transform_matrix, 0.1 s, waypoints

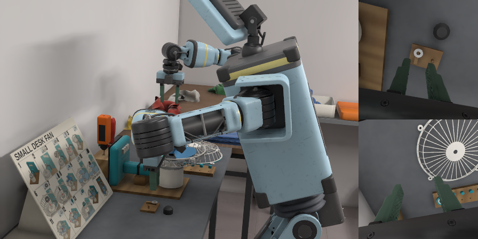R 441 -434 232, 0 -1 -100, -100 0 0, 52. L 357 149 85, 0 -14 -99, 1 99 -14, 27. Base. Camera -1 1709 734, 18 -95 -26, -98 -19 5
right matrix: -0.003 -1.000 0.002 0.441 -1.000 0.003 -0.007 -0.434 0.007 -0.002 -1.000 0.232; gripper: 0.052
left matrix: -1.000 0.007 -0.004 0.357 0.007 0.990 -0.141 0.149 0.003 -0.141 -0.990 0.085; gripper: 0.027
base: 0.000 0.000 0.000

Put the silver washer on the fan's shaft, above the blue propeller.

right matrix: -0.017 -1.000 -0.006 0.441 -1.000 0.017 -0.008 -0.434 0.008 0.006 -1.000 0.232
left matrix: -1.000 0.001 -0.003 0.358 0.001 0.991 -0.135 0.143 0.003 -0.135 -0.991 0.048
